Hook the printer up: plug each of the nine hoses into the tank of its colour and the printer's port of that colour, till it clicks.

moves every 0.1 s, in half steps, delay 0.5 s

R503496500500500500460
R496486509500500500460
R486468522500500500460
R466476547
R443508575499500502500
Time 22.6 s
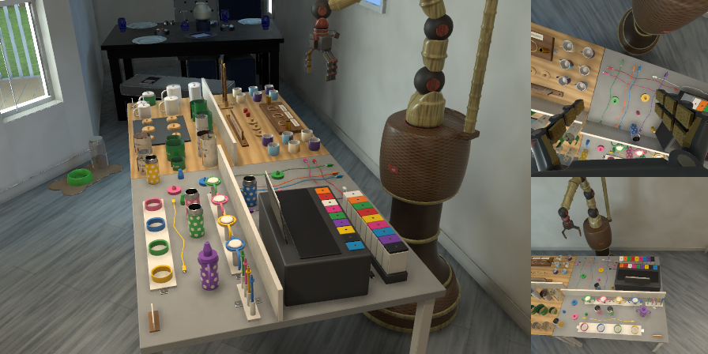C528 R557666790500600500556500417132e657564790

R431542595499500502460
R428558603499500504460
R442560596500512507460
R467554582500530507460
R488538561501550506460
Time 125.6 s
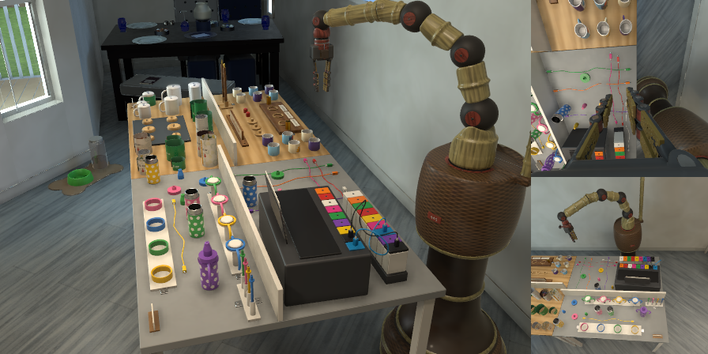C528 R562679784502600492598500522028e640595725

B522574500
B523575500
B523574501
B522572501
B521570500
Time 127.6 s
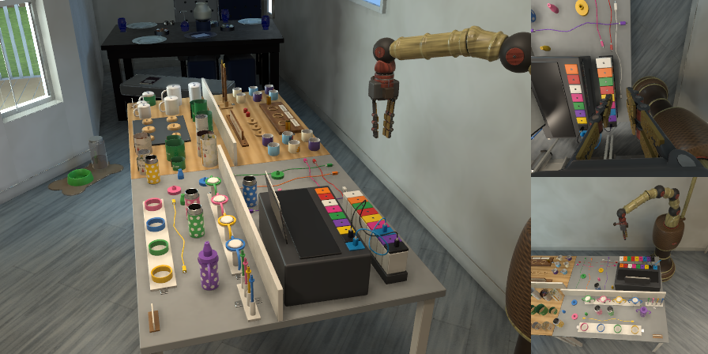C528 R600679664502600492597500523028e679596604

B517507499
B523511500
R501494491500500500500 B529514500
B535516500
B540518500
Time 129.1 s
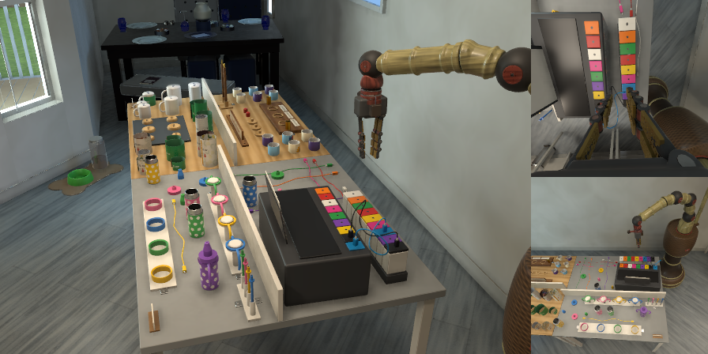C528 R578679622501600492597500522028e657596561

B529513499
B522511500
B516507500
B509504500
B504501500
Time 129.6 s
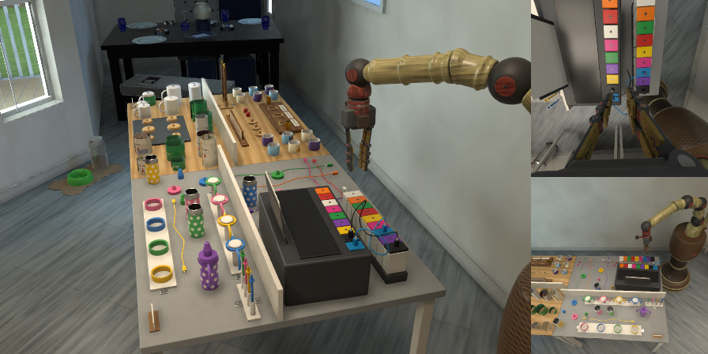C528 R566679602502600492598500522028e645596541

B504498500
B508495500
B514493499
B520490499
B525488500
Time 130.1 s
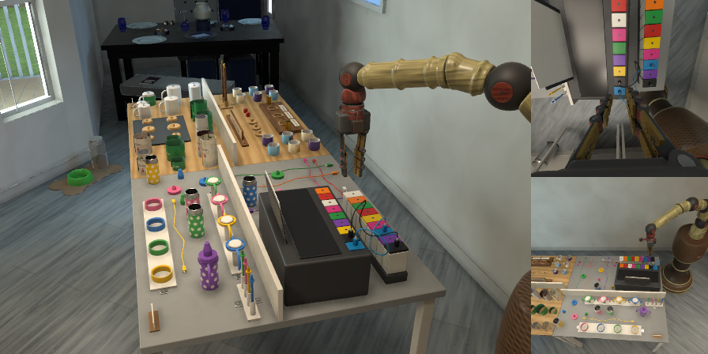C528 R562679596502600491598500522028e641596535

B530485500
B534483500
B538481499
B541480499
B544478499
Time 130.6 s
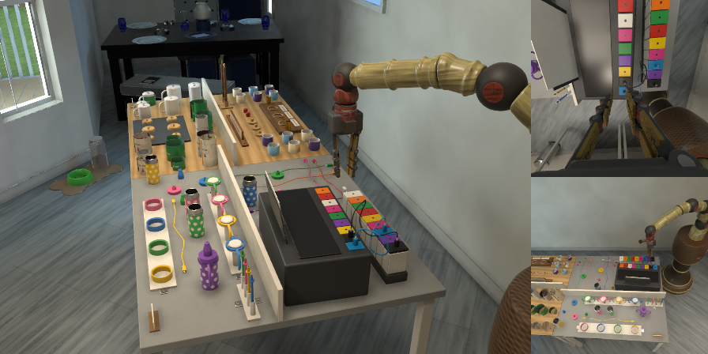C528 R553679595501600491598501522028e632596533

B546477500
B548476500
B550475499
B551475499
B551475499
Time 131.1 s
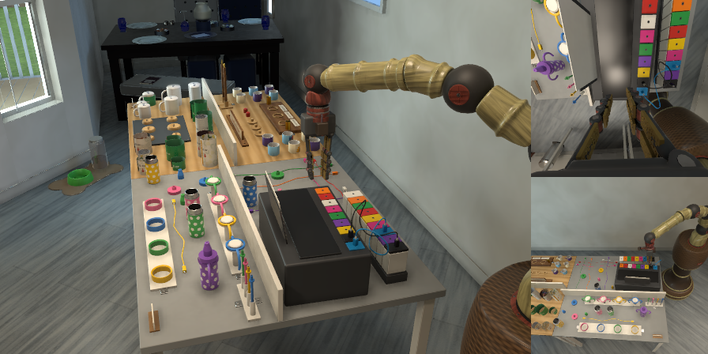C528 R532679592501600491598500522028e610596530

B551475499
B550475499
B548476499
B546477500
B544479500
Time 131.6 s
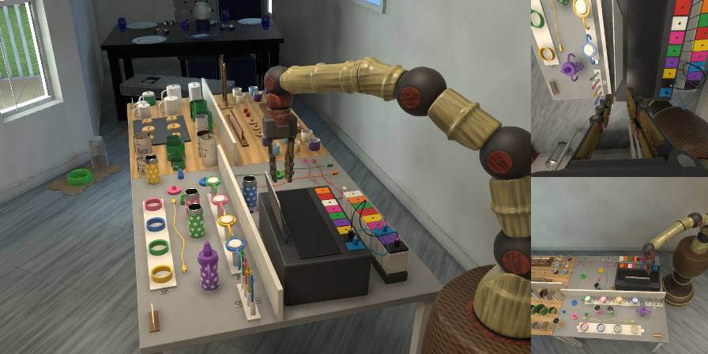C528 R504679588502600491598500522028e582596526

B540480500
B536482499
B533484499
B529486499
B524488500
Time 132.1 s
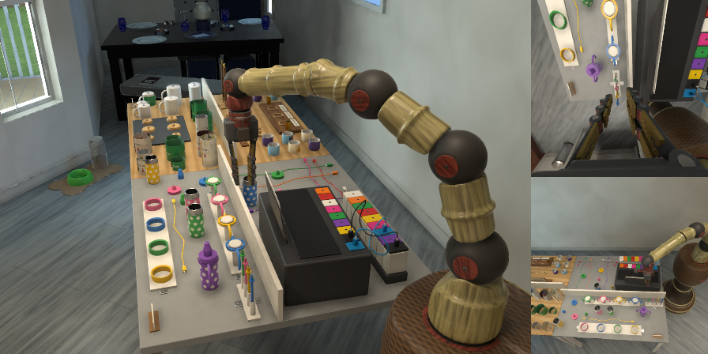C528 R477679585502600491598500521028e556596523

B518491500
B513493500
B508496500
hold
hold
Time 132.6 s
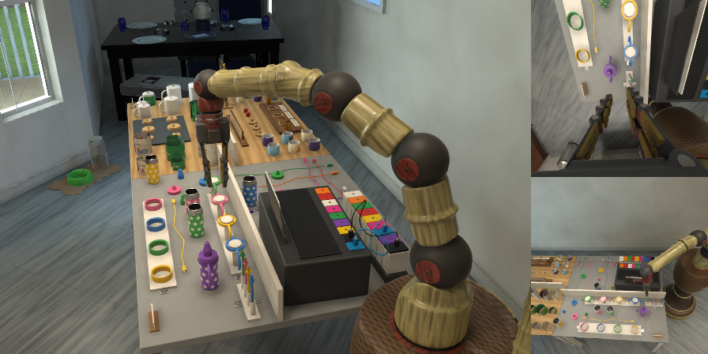C528 R459679583502600491598500521028e538596520

hold
hold
hold
R491524509
R480552520
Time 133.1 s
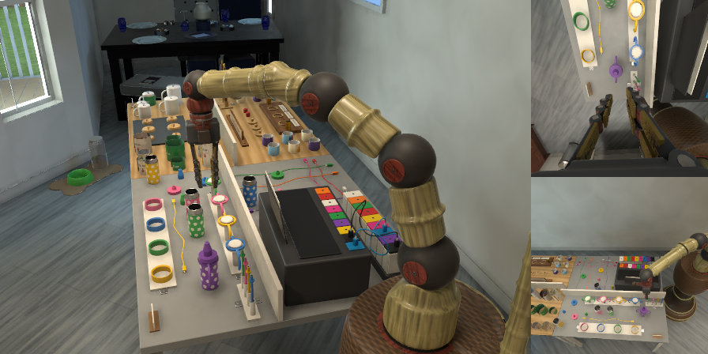C528 R456679582502600491598500521028e534596520

R469584529
R460598535502500501500
R457610538504500501500
R456614540
R456616540505498504500
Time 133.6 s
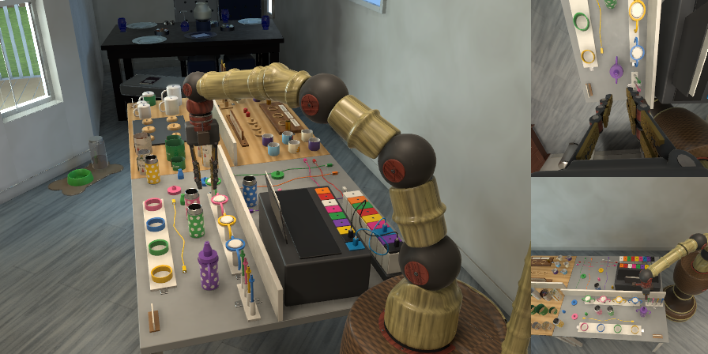C528 R453686585502600491598500521028e531599522

R455618539505498504500
R455616539
R455618539506500502500
R459620537
R464620533
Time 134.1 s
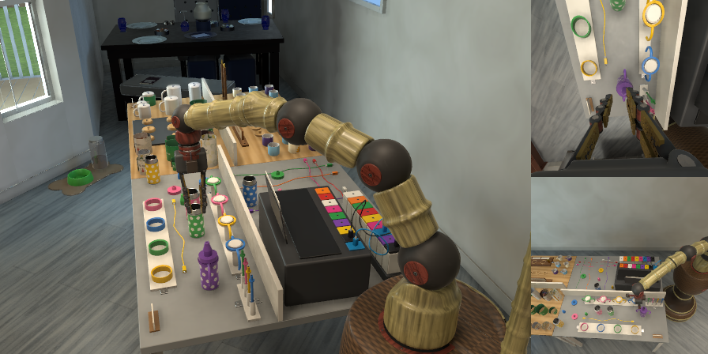C528 R440715595502600493598500522028e519619532

R471610526
R480598520
R490580510
R498564503
R501534498
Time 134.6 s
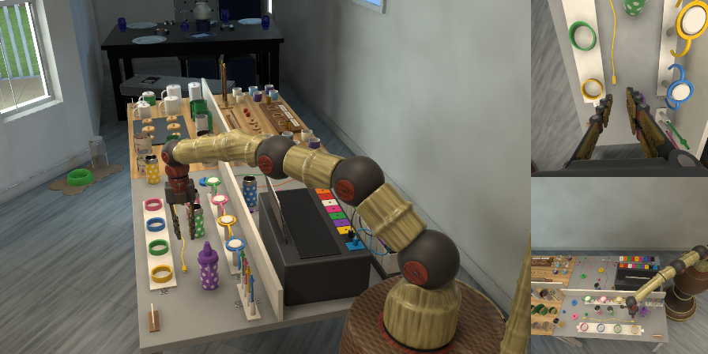C528 R430744603502600495597499522028e507648541

hold
hold
R504496498502500501500
hold
R504496498
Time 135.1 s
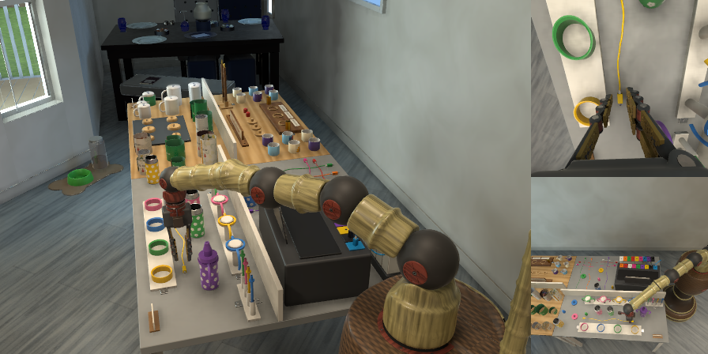C528 R426764606502600496598499522028e504666544

hold
R510498497e499522502
R512502497e500520503
R512504497e502518501
R511502498e502516501
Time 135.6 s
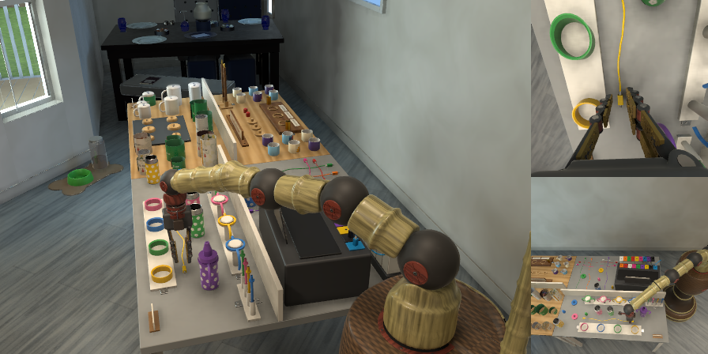C528 R426764606501600497598500522028e504666544

R510506497
R507508497
R504506498
R504506498
R505506496
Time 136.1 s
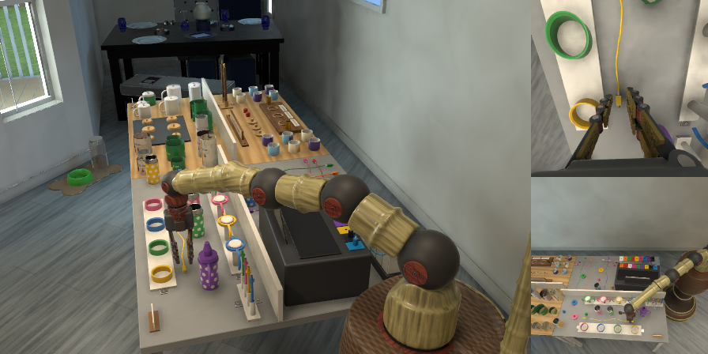C528 R428765606501600497598500522028e505666543

R504506498
R504506498
R504508498
R504506498
R504506498
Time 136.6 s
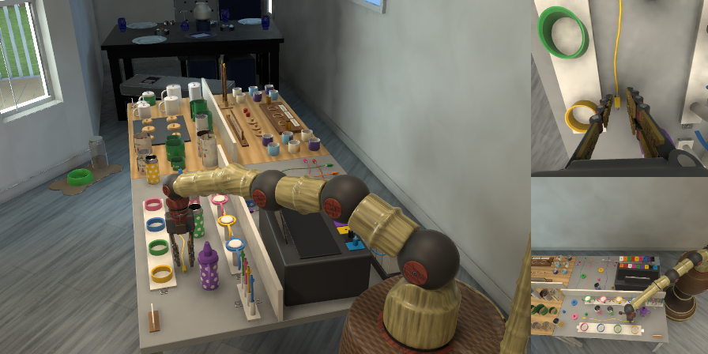C528 R428768606501600497598500522028e505667544

R504506498
R504506498
R504496498
hold
hold
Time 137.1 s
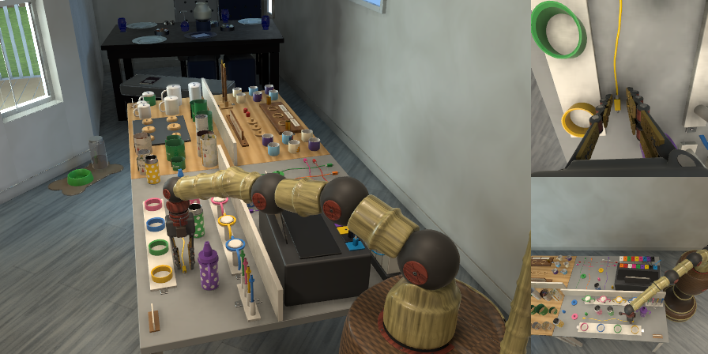C528 R428771606501600497598500522028e505670544

hold
hold
hold
R504496498500500500472
hold
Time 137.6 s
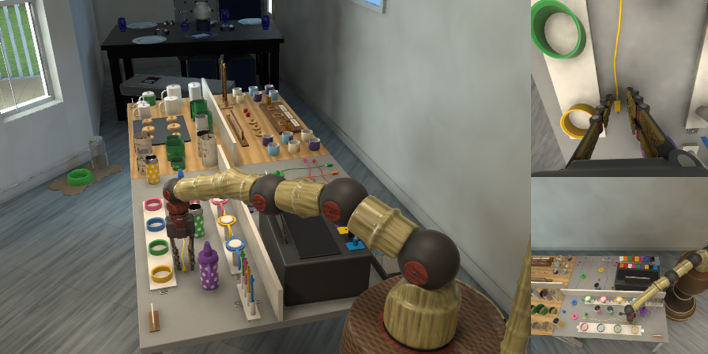C528 R428772606501600497598500522028e505670544

hold
hold
hold
hold
hold
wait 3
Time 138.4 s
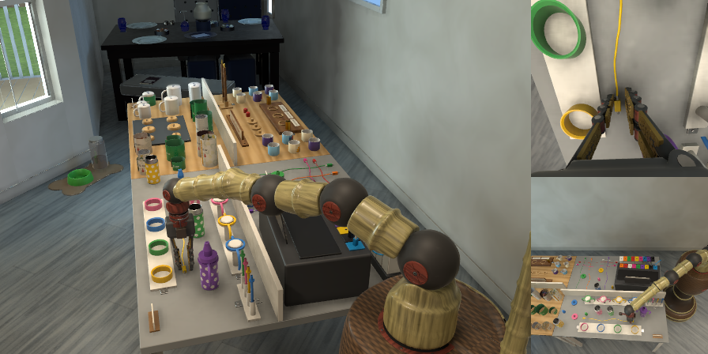C528 R428772606501600497598499522013e505671544

hold
hold
R505496496
hold
hold
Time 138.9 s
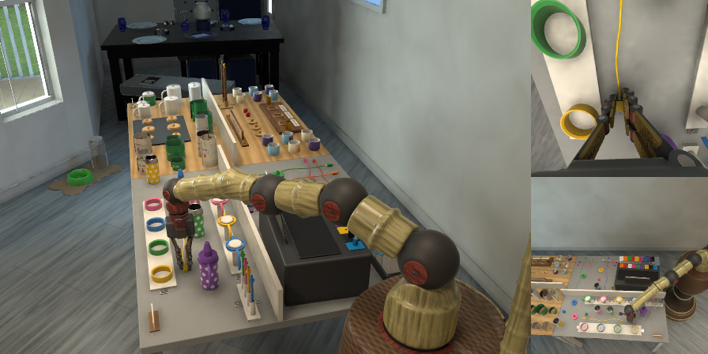C528 R428772606501600497598500522012e505670544

R504496498
hold
hold
hold
hold
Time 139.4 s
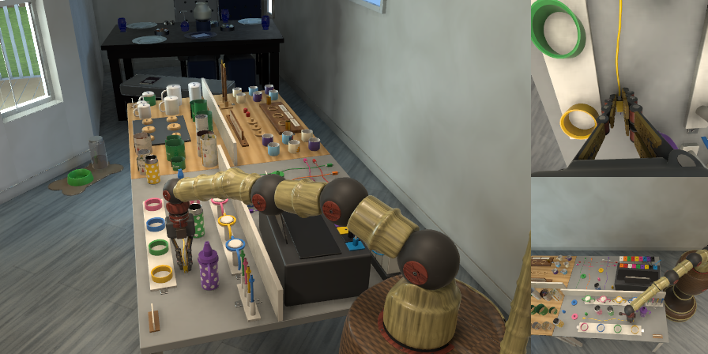C528 R428772606501600497598500522011e505670544

R505496496
R506496495
hold
R506496495
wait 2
R504484498
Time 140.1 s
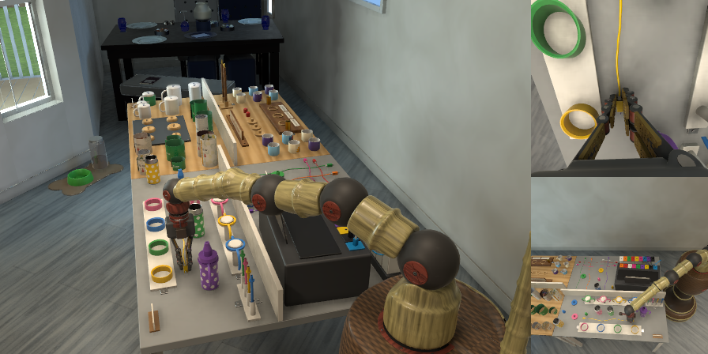C528 R428772606501600497598500522011e505670544

R504466498
R504438498
R507414497
R506384499
R505364496500500500500
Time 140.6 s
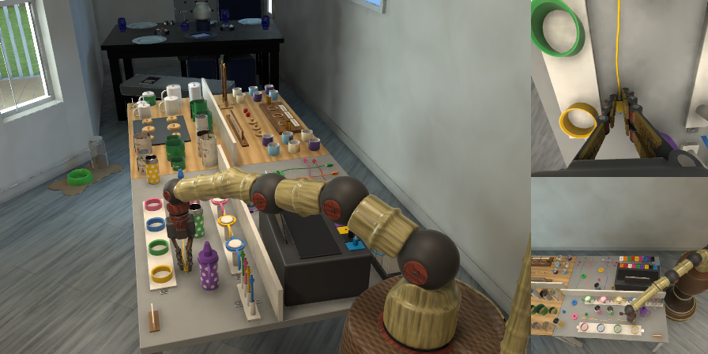C528 R428771605501600496598499522011e505669543

R505350494502500501500
R507356490504500501500
R506404492
R504460495
hold
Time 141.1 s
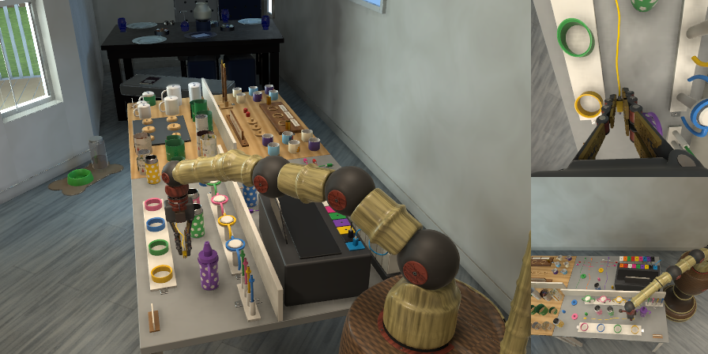C528 R429749605501600497598500522011e507651542

hold
hold
hold
R506492495
hold
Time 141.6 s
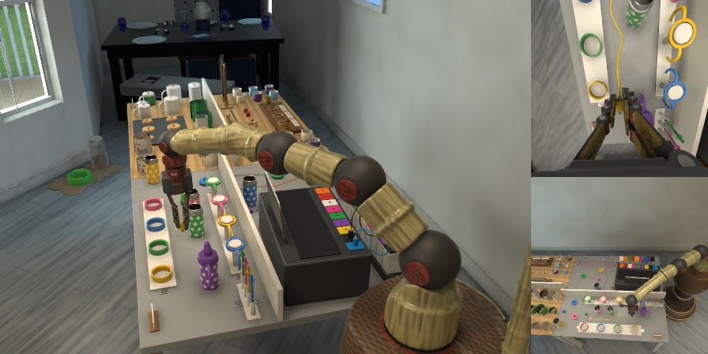C528 R429729604500600499598500522011e509639539

R504496498
hold
hold
hold
R506434492504500501500e503478490
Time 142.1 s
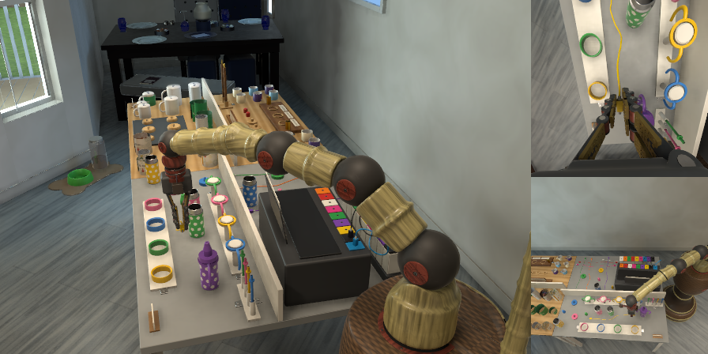C528 R429729604500600499598500522011e509638539

R507374483510498503500
R509332477515496503500
R514340473515492503500
R511346478515490503500
R510348480516488505500
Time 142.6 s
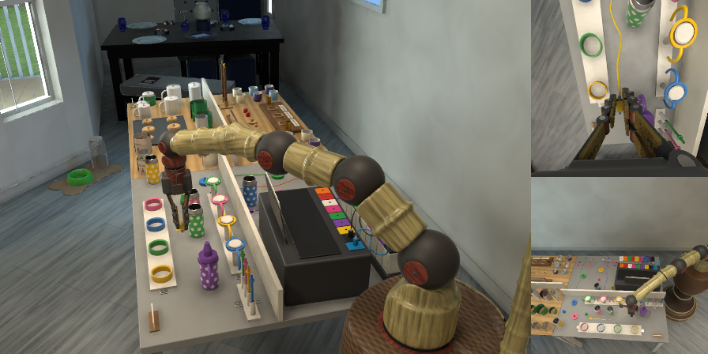C528 R429727604500600500598500522011e510636538

R512352477516484505500
R517354473516482505500
R517362466515478506500
R517370460515476506500
R516384450515476506500
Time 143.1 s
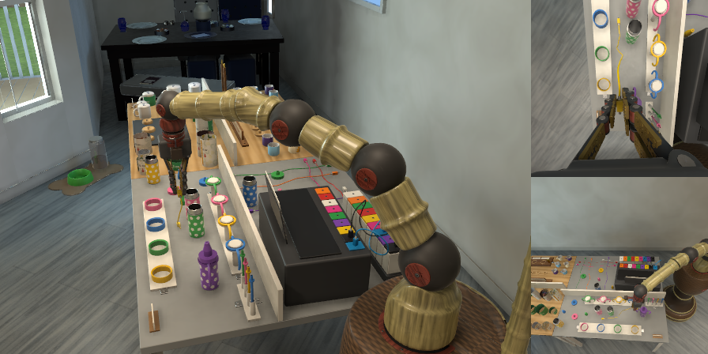C528 R431683597494599515595501530011e519609525

R514394443514476508500
R513406431514476508500
R515416422513474509500
R514426409515474511500
R514434399512476511500
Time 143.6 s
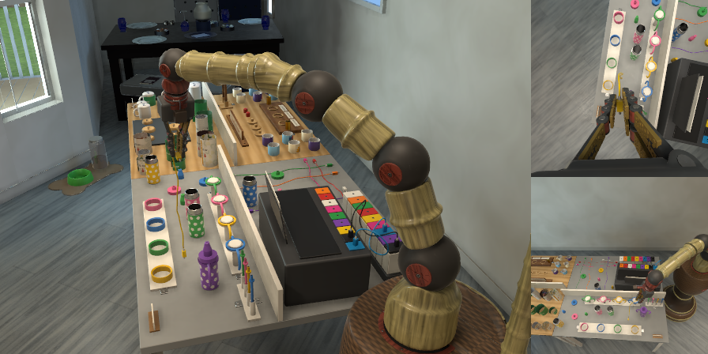C528 R435650587485595527587500549011e532590511

R514446386510476510500
R512454378507474507500
R511464369505474506500
R510470364502474504500
R511472359500474500500
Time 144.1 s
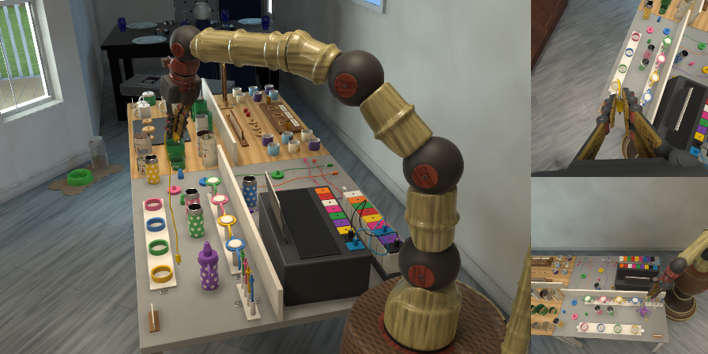C528 R438631565469589534575500567011e550577494

R511470359498474499500
R508472360497476500500
R508472360497476500500
R509472358498474499500
R508470360498474499500
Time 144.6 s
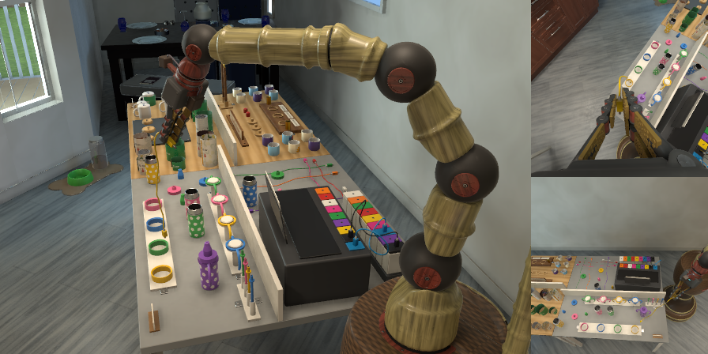C528 R440624534459586531560499580011e568571480

R508472360498474499500
R505472360497474500500
R505472360497474500500
R505470360496474499500
R505470360497474498500
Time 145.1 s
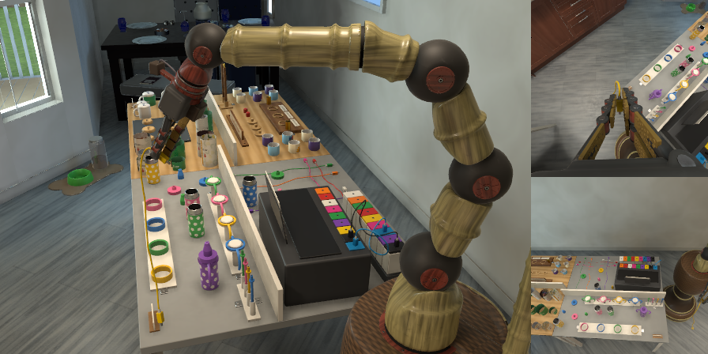C528 R442618498454586522541499591011e578569474

R502472361498474499500
R502474361498474499500
R502472361497474500500
R502472361497474500500
R502470361497476500500
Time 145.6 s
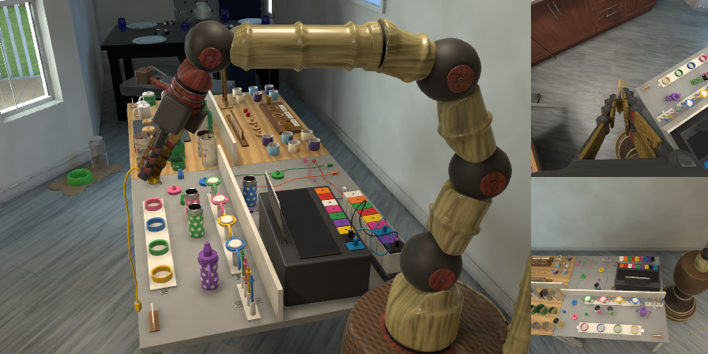C528 R444611462450586511520499598011e580568472

R502472365498480499500
R500474371497482500500
R497478382497484500500
R499478393497488500500
R499480406498492499500
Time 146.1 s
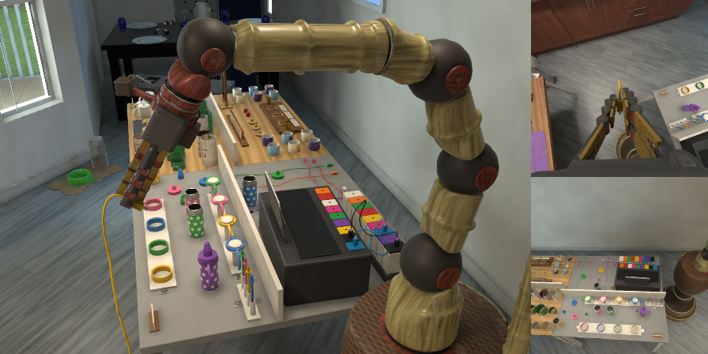C528 R445605426449586500498499600011e574567468

R501482417497494500500
R500486428
R502486440
R501488454
R500490466
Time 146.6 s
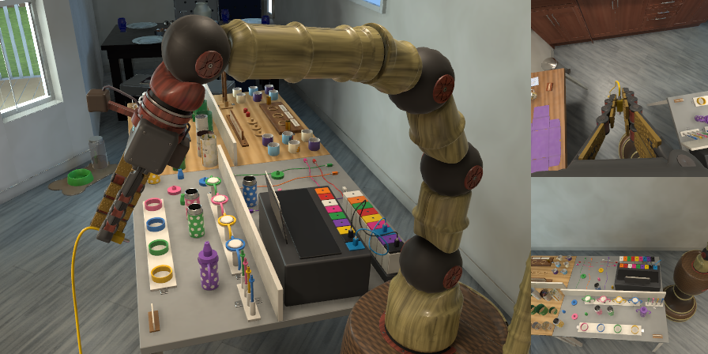C528 R445599396450586494486499599011e563569457

R499492477
R501494488500500500500
Re480526480
R502496501
hold
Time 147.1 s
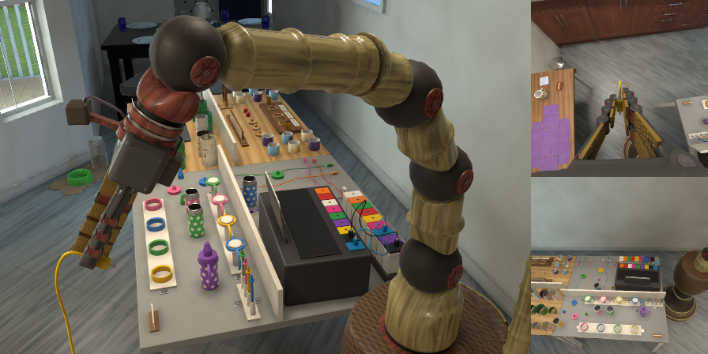C528 R445597381450586492485500599011e557571449

hold
hold
hold
R500498507
R497498510
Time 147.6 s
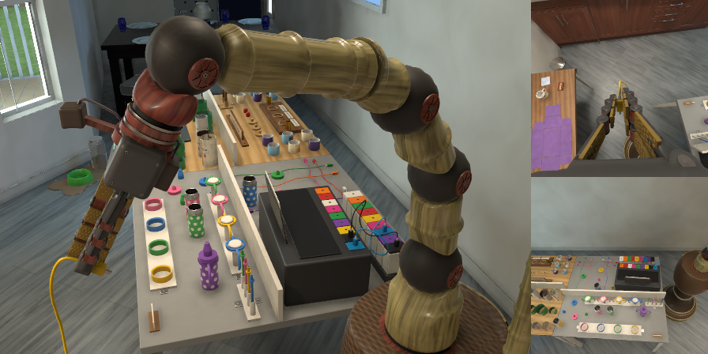C528 R445597379450586493485500599011e556572448

R496500512
hold
hold
hold
hold
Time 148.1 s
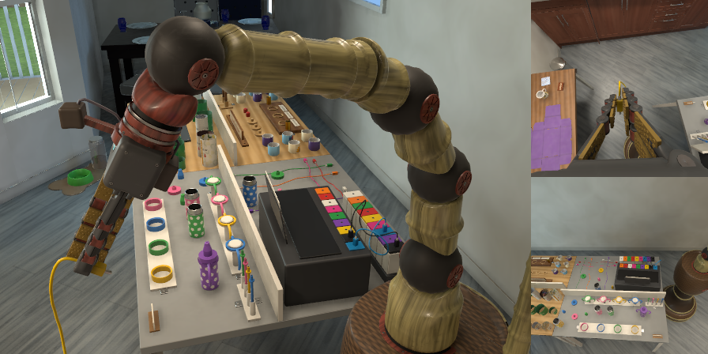C528 R445597379450586493485500599011e556572448

hold
B498501500
B493503500
B485507501
B477511501
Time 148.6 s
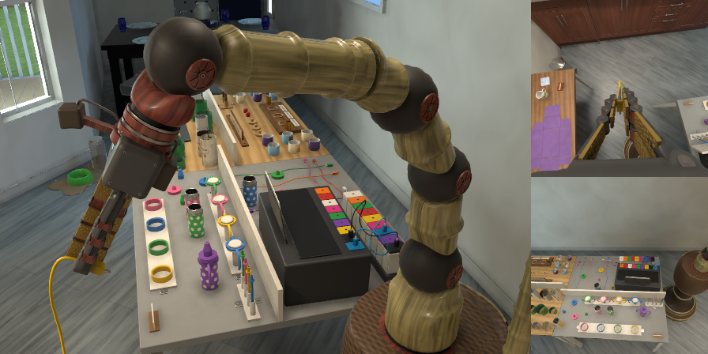C528 R444597380450586493485500599011e556572448

B468515501
B461518502
B454521502
B449523502
B444526502
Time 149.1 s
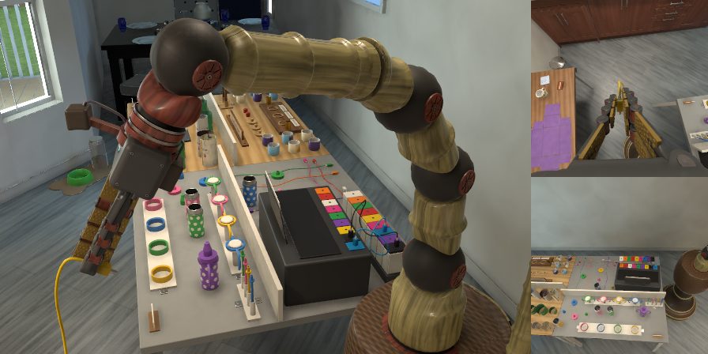C528 R449598380451587492485500599011e562572449

B440528503
B437529503
B436529503
B435530503
B436530503
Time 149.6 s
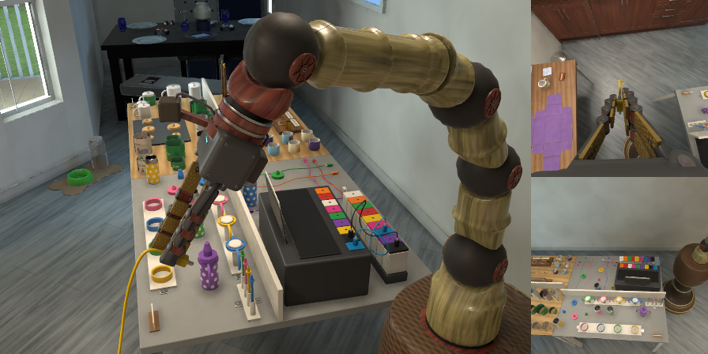C528 R477597384450586492484500599011e588572453

B437529502
B440527502
B444526502
B450524503
B455521502
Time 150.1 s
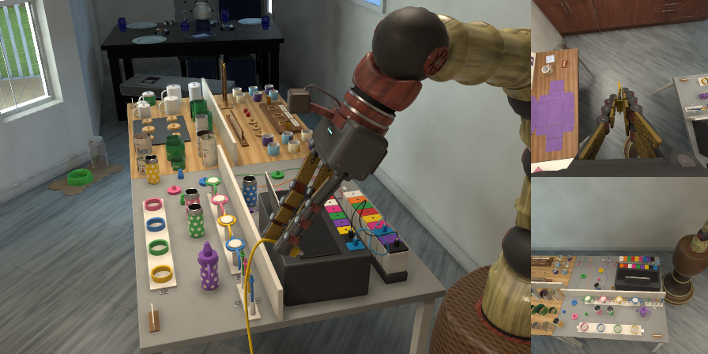C528 R517597389450586492483500599011e623572459

B461517502
B469514501
B477511501
B485507501
B493503500
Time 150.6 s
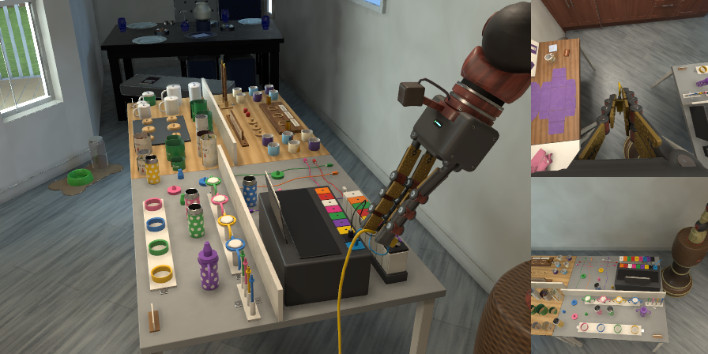C528 R544597392450586491482500598011e653572464

B494499500
B487494500
B475489501
B464484501
B455480502
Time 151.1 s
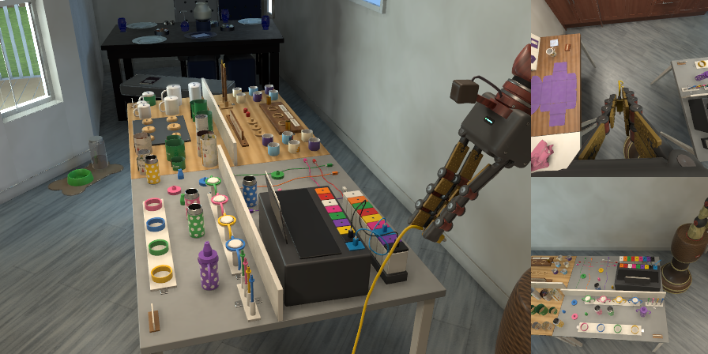C528 R556597394450586491482500598011e664572466

B447476502
B441474502
B437473502
B436472502
B437472502
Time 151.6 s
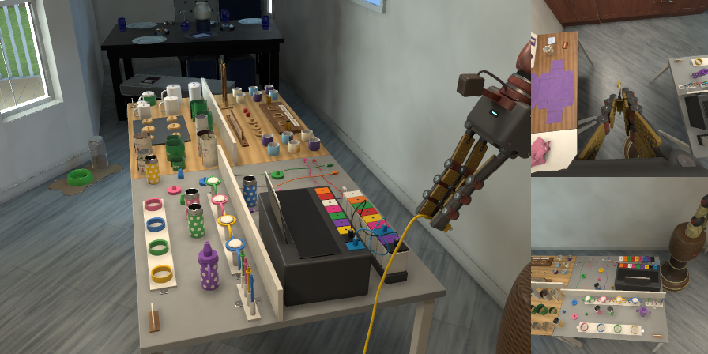C528 R564597407450586491482500598011e675571480

B440474502
B445476502
B452479501
B461482501
B471487501
